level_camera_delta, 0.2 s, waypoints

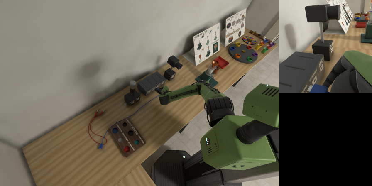R 224 1044 756, -38 78 49, 75 -5 66, 6, tips 16 33 124, 15 64 126, 7 45 63, -10 43 56. Base. Camera 1130, 5 82 57, 100 -6 0

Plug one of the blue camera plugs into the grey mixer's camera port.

R500500500500500500494t502516495i502485495m500500500r500500500 B500500500
